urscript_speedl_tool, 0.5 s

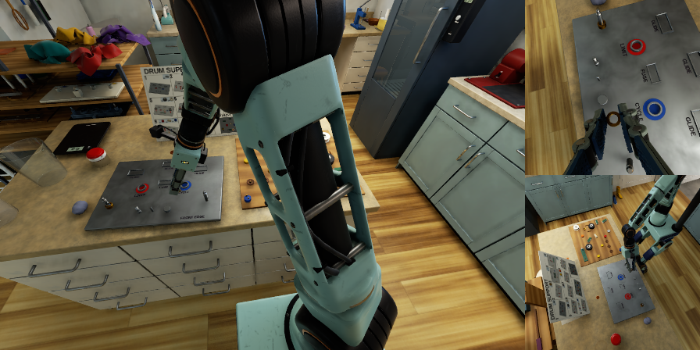R -266 500 406, -46 89 -6, -13 0 99, 21. Base. Camera 611, 0 74 67, 100 0 0

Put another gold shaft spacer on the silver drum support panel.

speedl(in_tool([0.175, -0.027, 0.115, 0.00, 0.00, 0.00]), a=5)
rq_move(227)
set_base([0.000, 0.000, 0.000])
